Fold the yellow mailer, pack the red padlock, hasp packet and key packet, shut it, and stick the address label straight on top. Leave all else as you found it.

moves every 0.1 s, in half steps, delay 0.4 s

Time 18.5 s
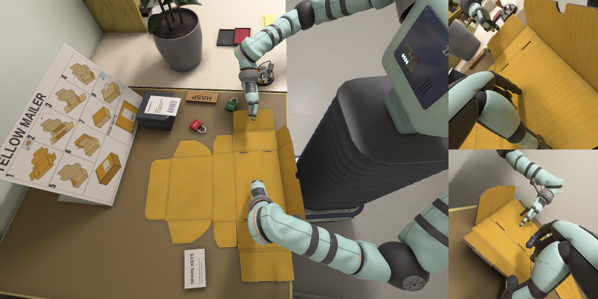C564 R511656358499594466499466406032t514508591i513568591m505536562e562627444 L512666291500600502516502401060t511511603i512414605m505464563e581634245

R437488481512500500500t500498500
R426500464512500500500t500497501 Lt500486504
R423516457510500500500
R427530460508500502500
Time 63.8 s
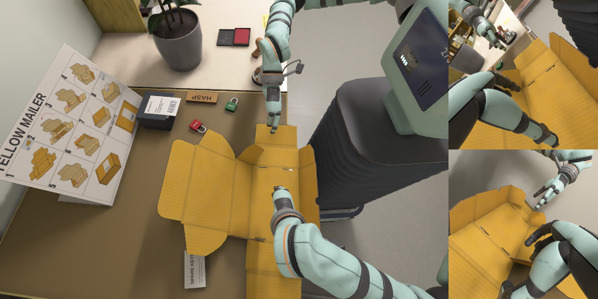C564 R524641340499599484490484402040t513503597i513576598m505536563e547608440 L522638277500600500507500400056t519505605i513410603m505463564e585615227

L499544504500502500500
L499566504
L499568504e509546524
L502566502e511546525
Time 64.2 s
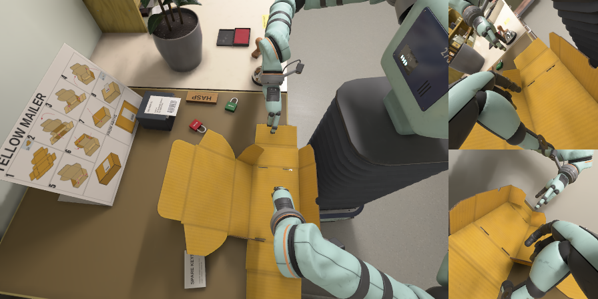C564 R524641340499599484490484402040t513503597i513576598m505536563e547608440 L522638277500600500507500400061t513510603i513411603m505463563e585615227

L502564502e511540525
L504558503
L504546501
L502530500
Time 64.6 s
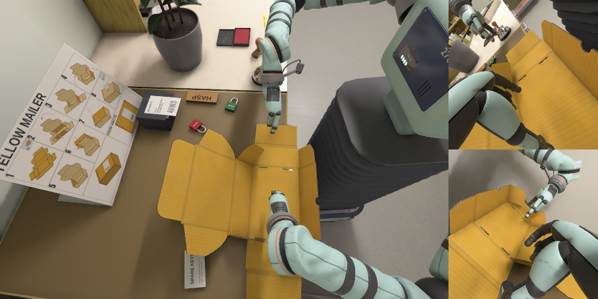C564 R524641340499599484490484402040t513503597i513576598m505536563e547608440 L522651277500600500506500400061t513510603i513411604m505463562e587623231

hold
L502500502
hold
Li499500500
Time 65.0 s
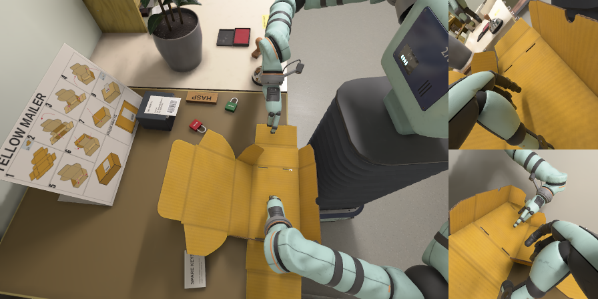C564 R524641340499599484490484402040t513503597i513576598m505536563e547608440 L522664277500600500506500400061t513510603i513411604m505463562e590630235

R502498500500502502500t500498502i500502503
R513500495501508506500t500494506i500508507 L494498511
R529502488501514513500t501489506i500512505 L485498521i500501500
R536504483503518517500t500490503 L480498527
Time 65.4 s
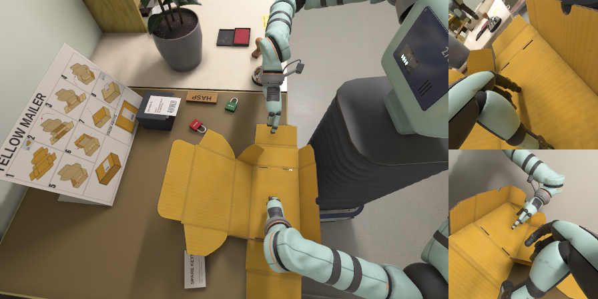C564 R524641341499599484490484402040t513503597i513576598m505536563e547608440 L522666277500600500507500400061t513511603i513411603m505463562e590631236

R538504483503518517500t499493500i500504499 L478498526t499499500
R536504483503518517500i500501500 L480498527t499498500
R537504481503520517500 L480498527i500502500
R537504481501520516500t500499500 L478498526i500503501
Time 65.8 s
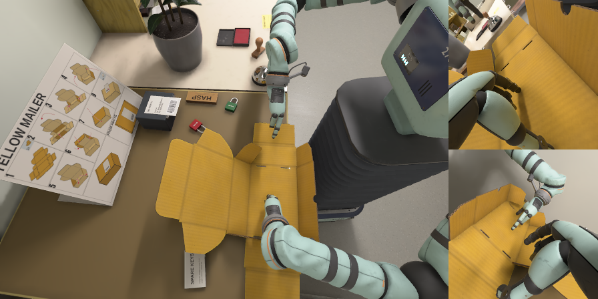C564 R527641339493599485485484402052t513497603i513585604m505536563e547609440 L520666279500600500507500400061t513511603i513411604m505463562e588631237

R536504483500520518500 L478498526t500498500i500505502
R536504483503518517500 L480498527t500497500i500507502
R537504481503518517500 L480498528t500496500i500508502
R535504481503520517500 L480500528t500496501i500508502
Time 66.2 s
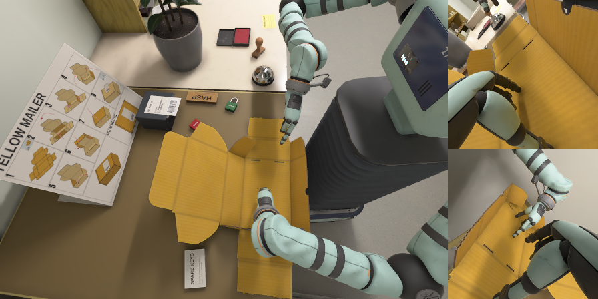C564 R534643335478597489474483405060t512490603i513588604m505536563e548615435 L515666285500600500506500400061t513511603i513411603m505463562e583631241

R534504483503518517500 L481502525t500500501i500506501
R522502490502512511500 L487502516t500503501i500506501
hold
Lt500502500i499506502
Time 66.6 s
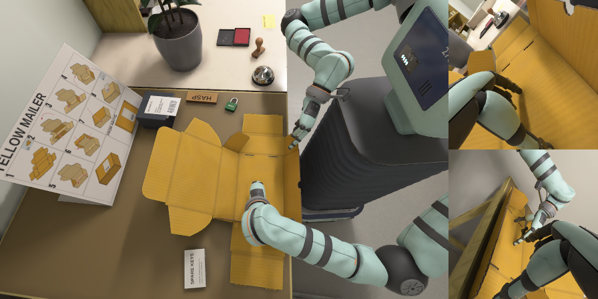C564 R541644331464593494463480410061t513489603i513589604m505536563e550624425 L511666290500600500506500400056t513508602i513415605m505463562e577631245

R500498502 L500504502
Li499504501
Li499503500
Li499501500
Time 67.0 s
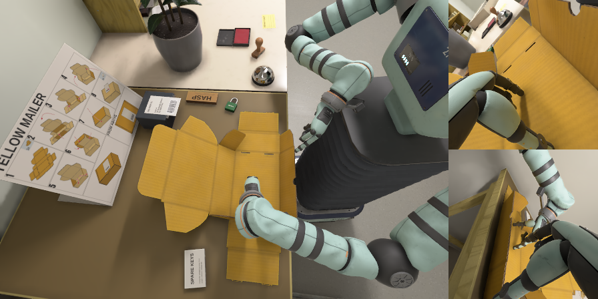C564 R546645329457590499456477413061t513489603i513589604m505536563e553631418 L508665293500600501506501400055t513509604i514420605m505463562e574631247

Li498500499
R498498500
Li498500499
hold
R502496502
Lt500501500
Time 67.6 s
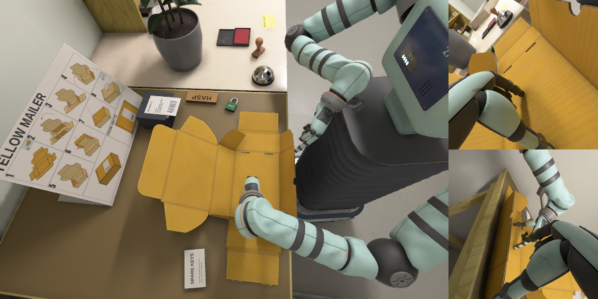C564 R546645329457590499456478413061t513489603i513589604m505536563e553631418 L508665294500600502506502400056t513510603i513420606m505463562e574631247

Li500502501
hold
Li500503501
hold
